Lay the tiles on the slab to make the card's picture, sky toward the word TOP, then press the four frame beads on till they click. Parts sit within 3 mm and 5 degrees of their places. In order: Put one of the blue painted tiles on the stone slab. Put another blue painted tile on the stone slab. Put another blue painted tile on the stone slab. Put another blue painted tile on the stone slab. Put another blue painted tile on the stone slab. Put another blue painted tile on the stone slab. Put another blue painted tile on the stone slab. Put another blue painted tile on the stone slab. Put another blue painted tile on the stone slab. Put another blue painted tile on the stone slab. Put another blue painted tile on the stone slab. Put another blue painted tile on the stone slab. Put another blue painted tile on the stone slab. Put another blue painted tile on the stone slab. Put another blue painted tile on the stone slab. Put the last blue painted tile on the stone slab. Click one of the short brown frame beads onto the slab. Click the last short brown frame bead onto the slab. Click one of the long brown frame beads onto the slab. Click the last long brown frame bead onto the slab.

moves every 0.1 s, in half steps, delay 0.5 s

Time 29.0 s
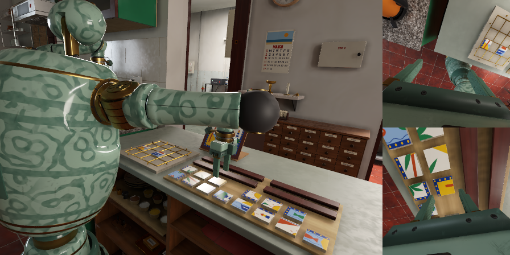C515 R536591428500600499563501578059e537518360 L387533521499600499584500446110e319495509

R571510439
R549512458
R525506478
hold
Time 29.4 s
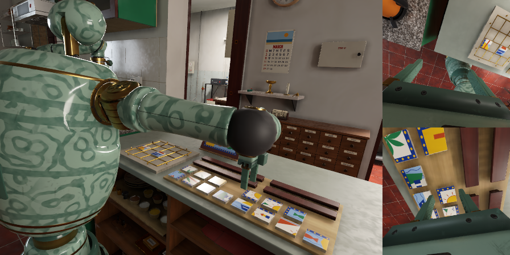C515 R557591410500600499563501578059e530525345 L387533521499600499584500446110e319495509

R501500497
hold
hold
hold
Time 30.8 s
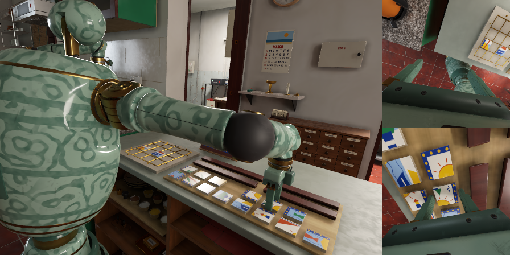C515 R571600398500600498563501578059e529526343 L387533521499600499584500446110e319495509

hold
R500500500500500500493
R500500500500500500504
hold
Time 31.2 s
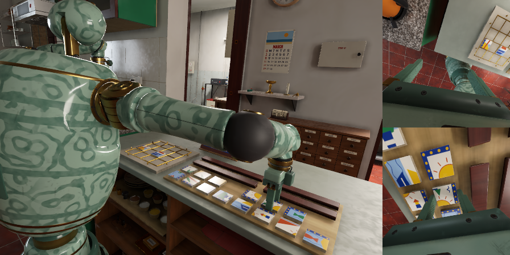C515 R571600397500600498563501578051e529526342 L387533521499600499584500446110e319495509

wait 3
R499484498
R496470502
R480458524
R462454551
R442468575
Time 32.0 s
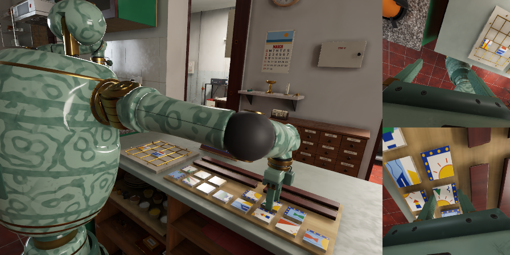C515 R571600398500600498563501578051e529526343 L387533521499600499584500446110e319495509

R425484591
R421494598
R422498599e532470571
R421500602
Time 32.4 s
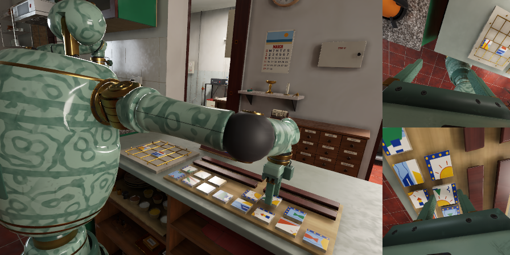C515 R569594400500600498563501578051e529526342 L387533521499600499584500446110e319495509

R421498602
R420498600
R421498602
R420500600
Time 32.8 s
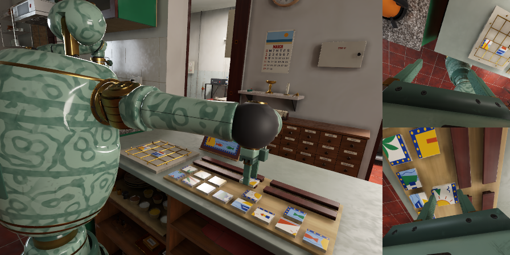C515 R555590419501600498563501578051e534522351 L387533521499600499584500446110e319495509

R421498602
R421498602e486492619
R421498602e476490616
R421498602e468500613
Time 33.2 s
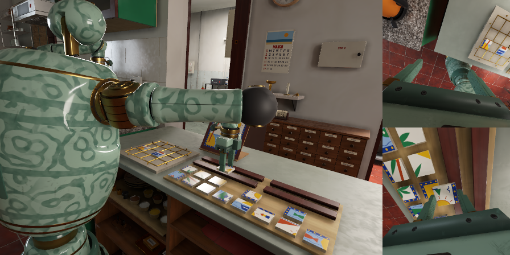C515 R537590441501600498563501578051e539516372 L387533521499600499584500446110e319495509

R422498604e458504614
R423500601
R423498601
R424502598502502499500
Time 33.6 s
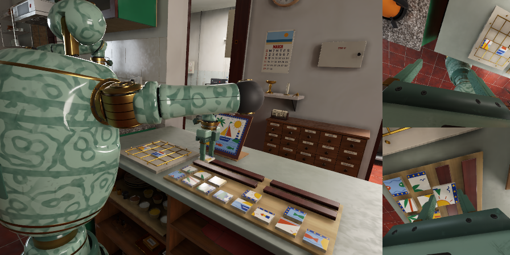C515 R520590463500600498563501578051e539514397 L387533521499600499584500446110e319495509

R429502594
R444508574
R463512550
R483508525
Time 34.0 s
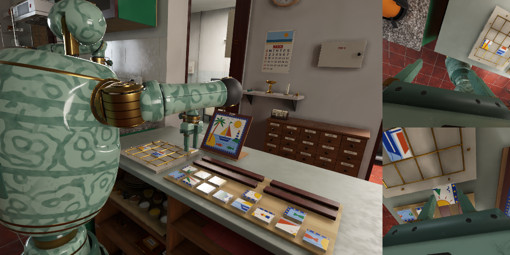C515 R503590486500600498563502578051e529514422 L387533521499600499584500446110e319495509

R495502509
hold
hold
R502520499
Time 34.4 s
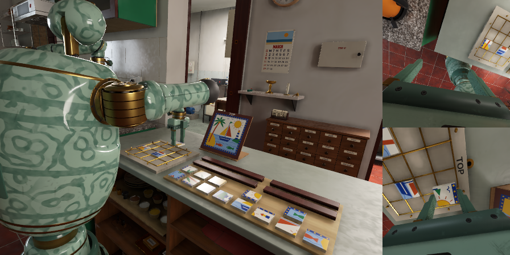C515 R488591505500600498564502577051e514517441 L387533521499600499584500446110e319495509

R502538499
R500534500
R500518500502500499510
R499506498500500500508
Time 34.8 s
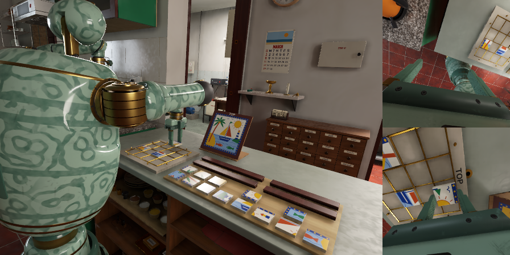C515 R485592508500600499564501577051e511519444 L387533521499600499584500446110e319495509

hold
hold
hold
hold
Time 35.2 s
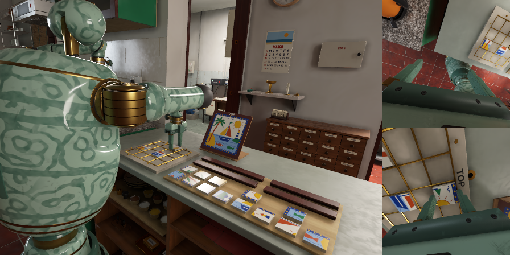C515 R485598509500600498564501577051e511522444 L387533521499600499584500446110e319495509

R501484497
R503470492502502499500
R511464466500514500500
R523464435500530500500
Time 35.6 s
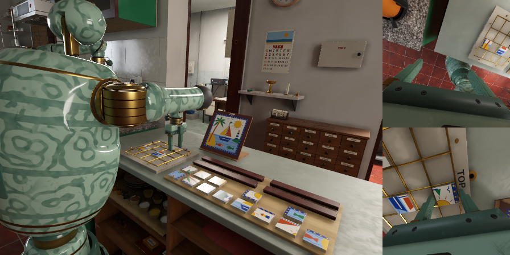C515 R485599508500600498563501577059e511523445 L387533521499600499584500446110e319495509

R534478405501544502500
R541492387501554502500
R544498381498558501500
R543500382498556501500
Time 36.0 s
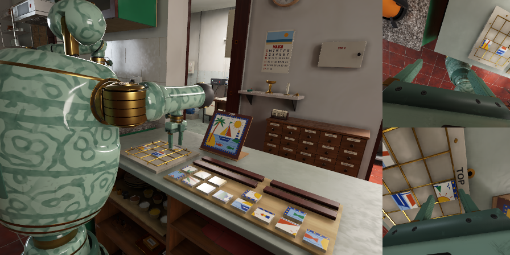C515 R486595507500600499565501576059e512521444 L387533521499600499584500446110e319495509

R542502380498558501500
R543502377498558501500
R543502377498558501500
R544502379498558501500
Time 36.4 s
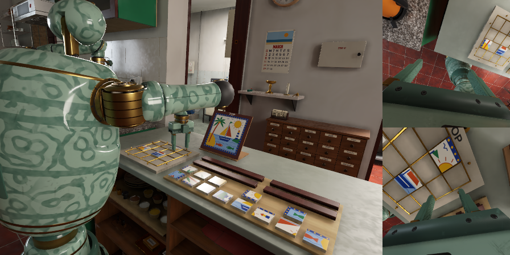C515 R494591486500600500587500549059e526517427 L387533521499600499584500446110e319495509

R544502379498558501500
R544502379498558501500
R543502382497558499500
R540506390497556499500
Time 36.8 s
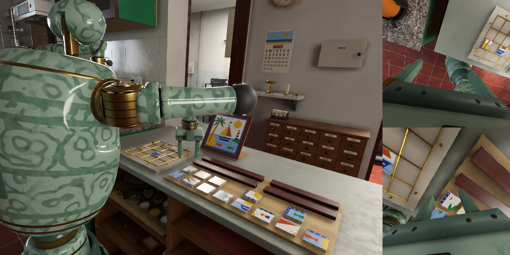C515 R503591460500600500600500508059e538518402 L387533521499600499584500446110e319495509

R531510413498546501500
R521512440498534501500
R512508468497518499500
hold
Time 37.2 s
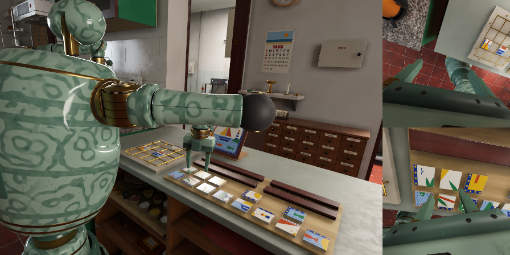C515 R513591434500600500593500464059e539521372 L387533521499600499584500446110e319495509

R499500498
hold
R500502500
R500518500
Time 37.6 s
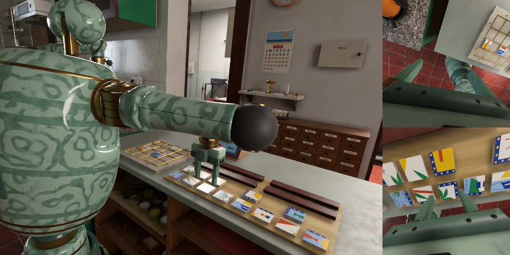C515 R519593417500600500578500437059e532524349 L387533521499600499584500446110e319495509

R500534500
R501532497
R501518497
R499506498
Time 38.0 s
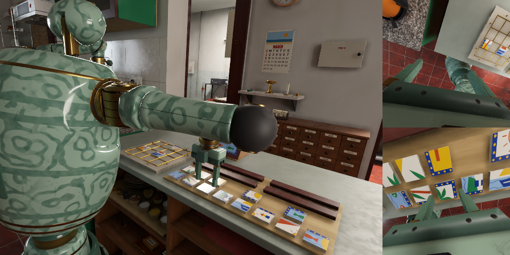C515 R519593417501600499578499437059e532524348 L387533521499600499584500446110e319495509

hold
R500500500
R500500500500500500487
hold
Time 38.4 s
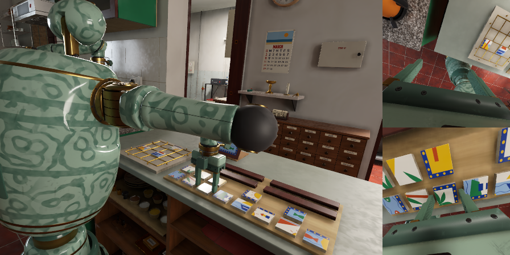C515 R520599417501600499578499437059e532525349 L387533521499600499584500446110e319495509

hold
hold
R500498500500500500493
R500498500500500500504
hold
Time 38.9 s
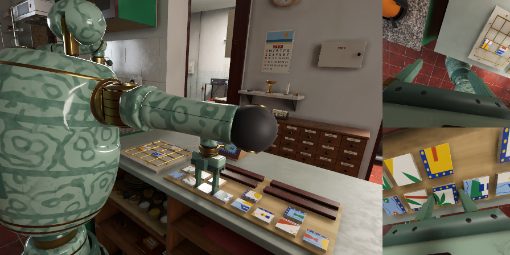C515 R520600417501600499578499437051e532525349 L387533521499600499584500446110e319495509

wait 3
R499484498
R497468503500498500500
R486458526500488500500
R472456555500476500500
R456468582500466500500
R447486601500460500500e536478631
R444496609500456500500e524478648
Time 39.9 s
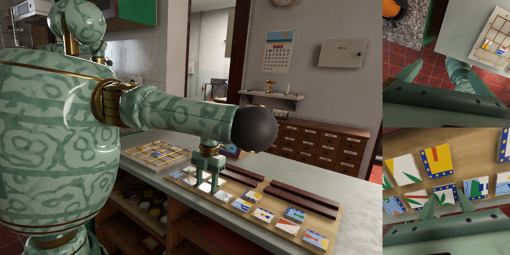C515 R520598417501600499578499437051e532525349 L387533521499600499584500446110e319495509

R443496612500456500500e507484646
R443498612501456502500e494490637
R442498610503456501500e479492633
R442498610503456501500
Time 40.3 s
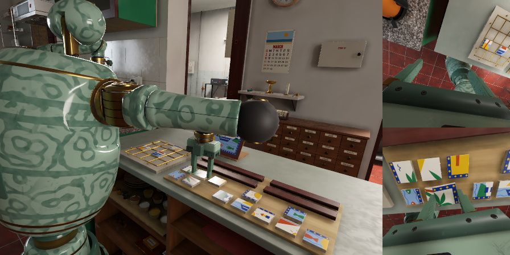C515 R514590428501600499587499451051e537522361 L387533521499600499584500446110e319495509

R441498613503454501500
R443500612503454501500
R443498612502456499500
R444498614502456499500
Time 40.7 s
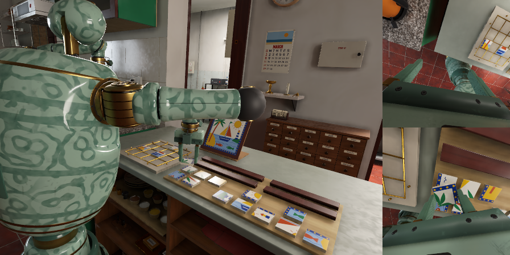C515 R501590453500600498598499483051e539518394 L387533521499600499584500446110e319495509

R444498614503456501500
R446498613503456501500
R446498613502456499500
R446500608502456499500
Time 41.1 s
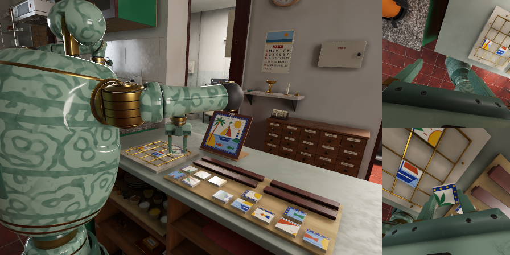C515 R489590477500600499599500517051e531518421 L387533521499600499584500446110e319495509

R450504602504456500500
R462510581504464500500
R477514556504474498500
R490510531502486499500
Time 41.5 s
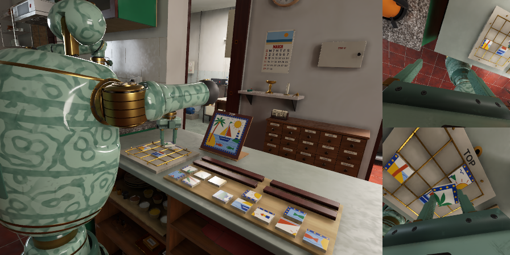C515 R476590502500600498587501549051e513518443 L387533521499600499584500446110e319495509

hold
hold
R504498498502500499500
hold
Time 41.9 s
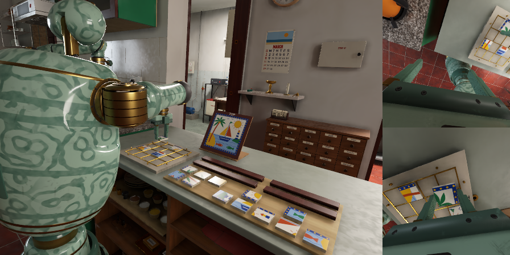C515 R465591523499600498568502573051e489521457 L387533521499600499584500446110e319495509

hold
R502520499
R502540499
R500534500
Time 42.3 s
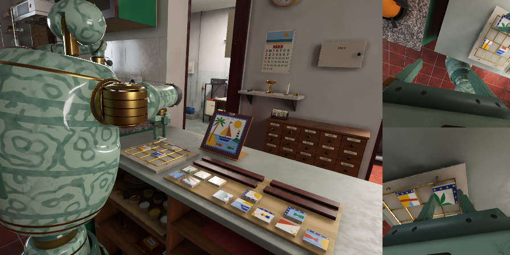C515 R463593526499600498564502577051e483523459 L387533521499600499584500446110e319495509

R500518500500500500510
R499506498500498500508
hold
hold
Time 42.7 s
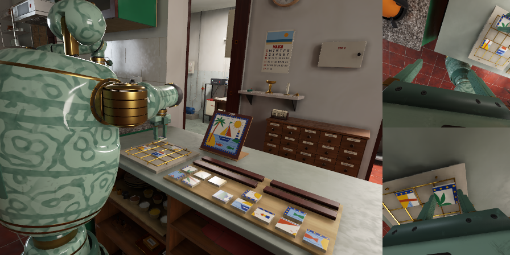C515 R463594526500600499564501577051e483524459 L387533521499600499584500446110e319495509

hold
hold
R499484498
R503470492
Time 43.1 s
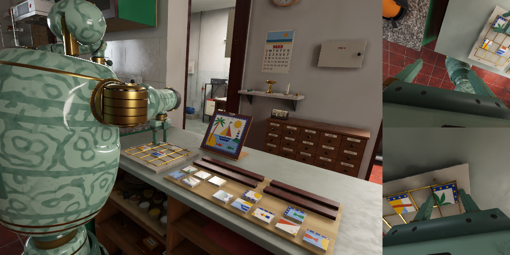C515 R463600526500600499563501578061e482528459 L387533521499600499584500446110e319495509

R519462469
R537462441
R553476414498502501500
R563492397
R568498390
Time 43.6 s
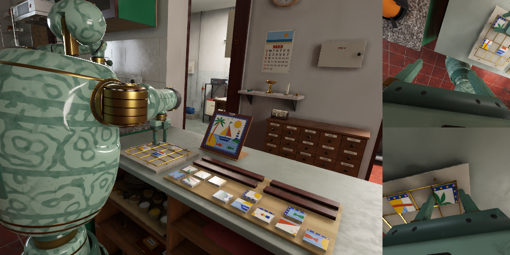C515 R463598526500600499563501578059e482527459 L387533521499600499584500446110e319495509

R567500388
R567500388
R569500387
R570502389
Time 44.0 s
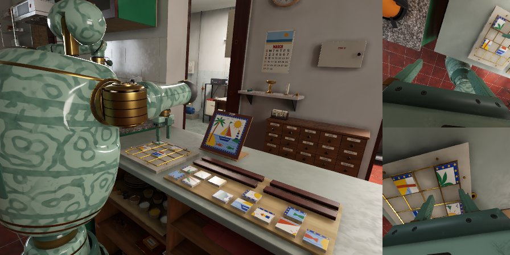C515 R471591515500600499563500578059e500519451 L387533521499600499584500446110e319495509

R568502390
R568502390
R568500390
R568502390
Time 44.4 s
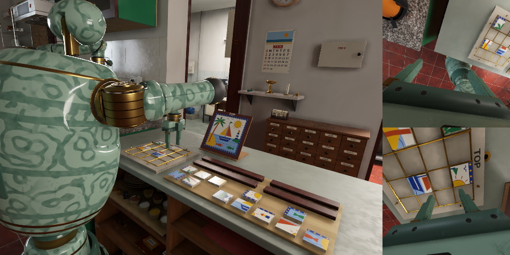C515 R485591491500600500563500577059e523515432 L387533521499600499584500446110e319495509

R568502390
R570500389
R567500388
R567502388
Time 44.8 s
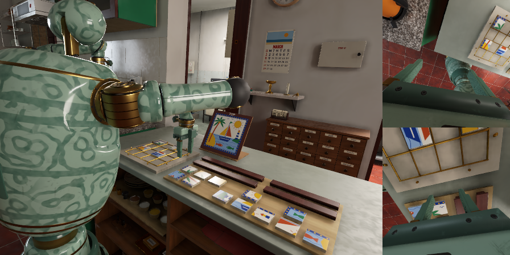C515 R501591467500600500563500577059e536514408 L387533521499600499584500446110e319495509

R569502391497498499500
R569502391
R568502390
R567504392
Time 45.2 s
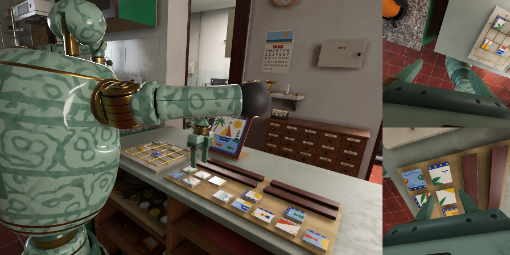C515 R516591444500600500563500577059e540515378 L387533521499600499584500446110e319495509

R564506400
R551510419e454528446
R535512442500500500500
R519508469
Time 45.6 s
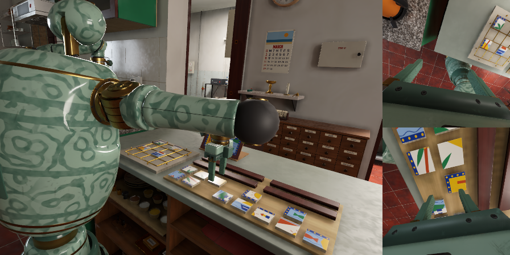C515 R531591420500600499563500578059e532523349 L387533521499600499584500446110e319495509

R508502488497500499500
hold
hold
R499518498
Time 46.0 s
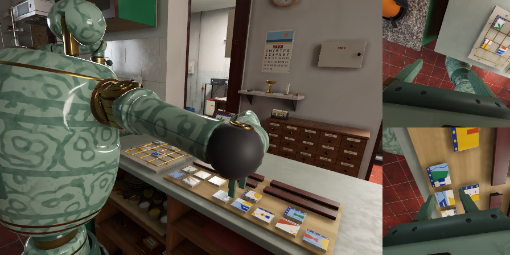C515 R544592399500600499563501578059e520531332 L387533521499600499584500446110e319495509

R501536497500502500500
R501532497
R502518499
hold
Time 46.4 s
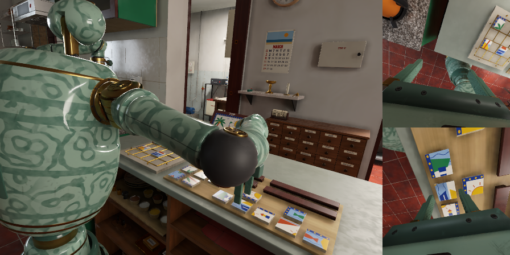C515 R546593395500600498563501578059e518532330 L387533521499600499584500446110e319495509

hold
R499500498502500499487
hold
hold
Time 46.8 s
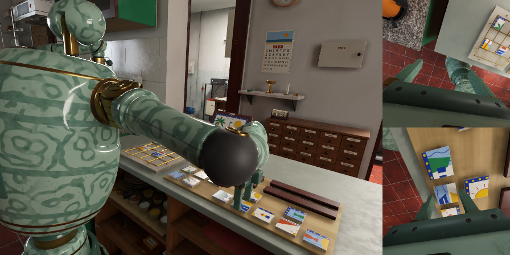C515 R546598395500600498563501577059e519532330 L387533521499600499584500446110e319495509

hold
R498500501500500500493
R498500501500500500504
R500500500
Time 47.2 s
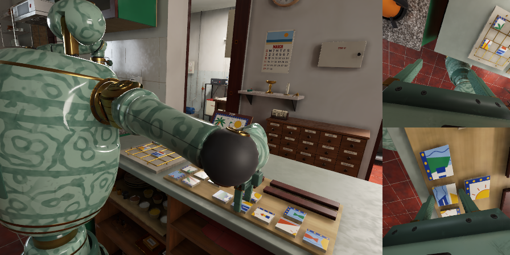C515 R547599395500600499563501577051e519532330 L387533521499600499584500446110e319495509

hold
hold
hold
hold
hold
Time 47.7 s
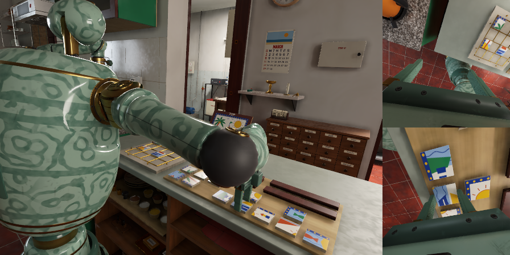C515 R546599395500600499563501577051e518532330 L387533521499600499584500446110e319495509

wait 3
R500486500
R497470503
R479458521
R458456543e519496522
R439470568e536488541
R426486584e551474563
R418496590
R416498591
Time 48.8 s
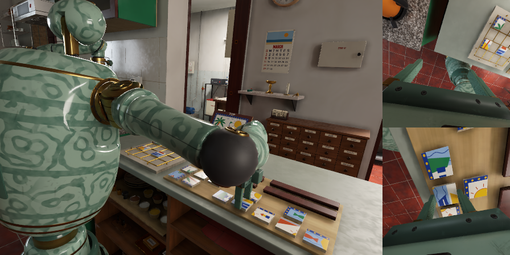C515 R546596395501600499564500577051e518532330 L387533521499600499584500446110e319495509

R415498589501500502500
R415498589
R416500591501500502500
R417500593
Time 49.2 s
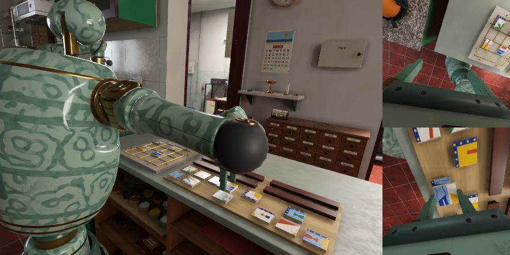C515 R534590409501600498563500577051e526528338 L387533521499600499584500446110e319495509

R417498593
R417498593
R417500593
R417500593
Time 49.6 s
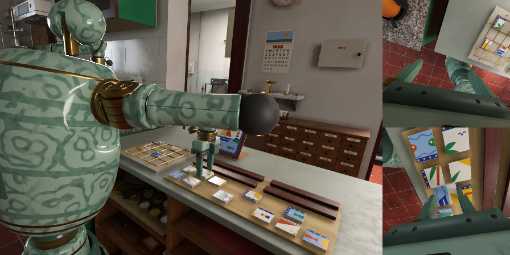C515 R516590429501600498563500577051e538518363 L387533521499600499584500446110e319495509

R417498593
R417498593
R415498594
R417498593
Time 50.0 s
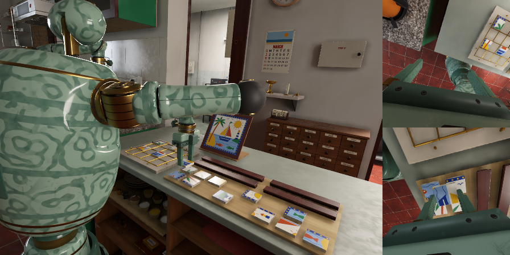C515 R498590449501600498563501577051e539515395 L387533521499600499584500446110e319495509

R419502592
R425504585
R440508567
R458510548
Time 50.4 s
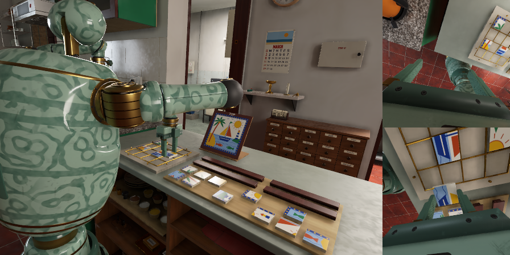C515 R480590470501600498563501577051e530516422 L387533521499600499584500446110e319495509

R479506525
hold
hold
hold
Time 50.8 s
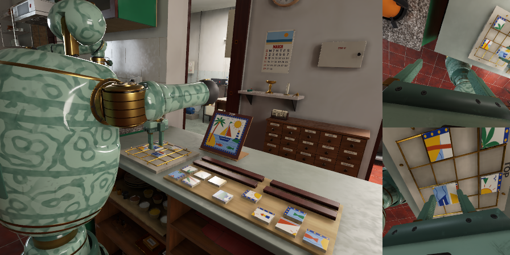C515 R462590489500600498563501577051e514518442 L387533521499600499584500446110e319495509

R500520500
R500540500
R502534499
R501518497500500500510
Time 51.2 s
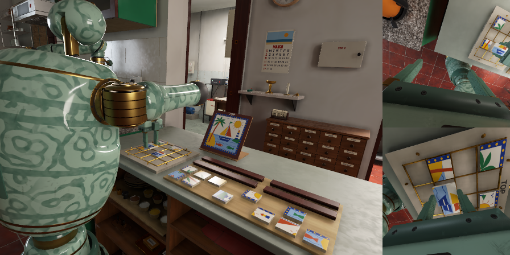C515 R456592496500600499563501577051e507519447 L387533521499600499584500446110e319495509

R499506498500500500508
hold
hold
hold
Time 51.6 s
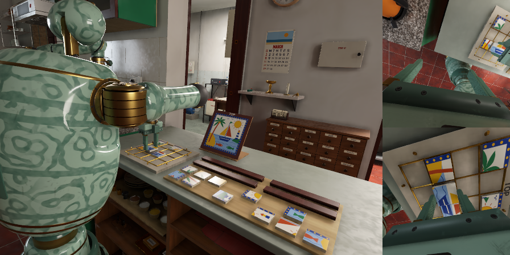C515 R456597496500600499563501577051e507522448 L387533521499600499584500446110e319495509

hold
hold
hold
hold
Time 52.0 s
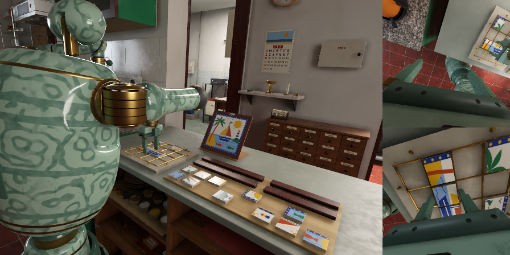C515 R456599495500600499563501577059e507524448 L387533521499600499584500446110e319495509

R499498498
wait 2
R500484500
R504470494502502499500
R521464473500512500500
R542468448500524500500
R560480429500534500500
R571492415500542500500
R575498409498544501500
R577500408498544501500
